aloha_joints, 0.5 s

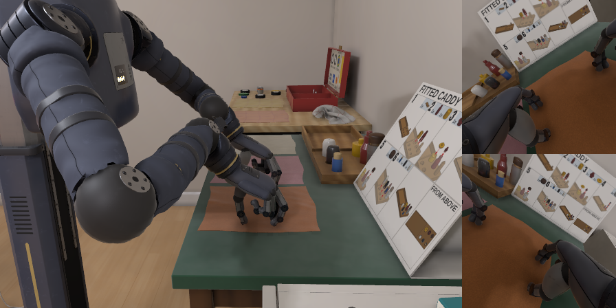R joints 42 43 -79 129 12 -81 85, 414 -92 766, 2 12 -99, 100 1 2, 46, tips 15 16 125, 24 77 125, 7 78 126, -10 41 66, -21 39 60. L joints 38 42 -75 129 11 -82 83, 412 93 766, 2 -13 -99, -100 -1 -2, 46, tips 15 -17 125, 24 -78 125, 6 -78 125, -10 -40 67, -21 -39 60. Torso joints 637. Base. Camera 416 -883 1150, -7 95 -29, 100 6 -3
[0.664, 0.739, -1.304, 2.255, 0.192, -1.439, 1.449, 0.48, 0.015, -0.017, 0.125, 0.024, -0.078, 0.125, 0.006, -0.078, 0.125, -0.010, -0.040, 0.067, -0.021, -0.039, 0.060, 0.740, 0.754, -1.381, 2.249, 0.214, -1.412, 1.485, 0.48, 0.015, 0.016, 0.125, 0.024, 0.077, 0.125, 0.007, 0.078, 0.126, -0.010, 0.041, 0.066, -0.021, 0.039, 0.060, 0.637, 0.000, 0.000, 0.000]

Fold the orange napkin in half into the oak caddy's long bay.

[0.669, 0.733, -1.299, 2.241, 0.221, -1.441, 1.439, 0.50, 0.015, -0.015, 0.125, 0.024, -0.078, 0.125, 0.006, -0.078, 0.125, -0.010, -0.040, 0.066, -0.021, -0.039, 0.060, 0.747, 0.748, -1.373, 2.232, 0.259, -1.412, 1.472, 0.49, 0.015, 0.016, 0.124, 0.024, 0.077, 0.126, 0.006, 0.078, 0.125, -0.010, 0.041, 0.066, -0.021, 0.039, 0.059, 0.636, 0.000, 0.000, 0.000]
